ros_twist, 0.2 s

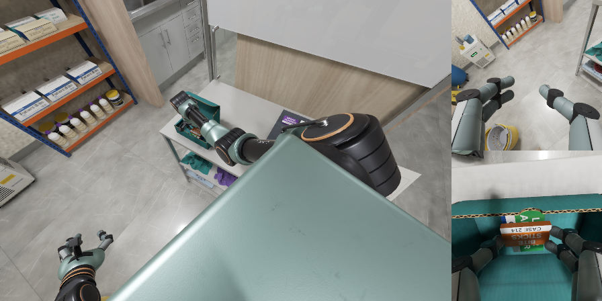R 614 -320 51, 4 -20 -98, 97 24 -1, 61, tips 0 -41 145, 12 40 146, -12 34 147. L 420 236 171, 79 0 -62, -31 -87 -39, 36, tips 0 27 145, 12 -26 146, -12 -26 146. Base. Head -43 58. Camera 103 -48 748, 38 -36 -85, -69 -73 0

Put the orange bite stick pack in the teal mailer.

right_twist: {linear: {x: 0.001, y: -0.003, z: -0.015}, angular: {x: 0.00, y: 0.00, z: 0.00}}
right_gripper: {position: 0.048}
right_thumb: {thumb_x: 0.000, thumb_y: -0.052, thumb_z: 0.006}
right_index: {index_x: 0.000, index_y: 0.049, index_z: 0.007}
right_middle: {middle_x: 0.000, middle_y: 0.034, middle_z: 0.005}
left_twist: {linear: {x: 0.000, y: 0.000, z: 0.000}, angular: {x: 0.00, y: 0.00, z: 0.00}}
left_gripper: {position: 0.035}
left_thumb: {thumb_x: 0.000, thumb_y: 0.000, thumb_z: 0.000}
left_index: {index_x: 0.000, index_y: 0.000, index_z: 0.000}
left_middle: {middle_x: 0.000, middle_y: 0.000, middle_z: 0.000}
cmd_vel: {linear: {x: 0.000, y: 0.000}, angular: {z: 0.00}}
head: {pan: 0.00, tilt: 0.00}
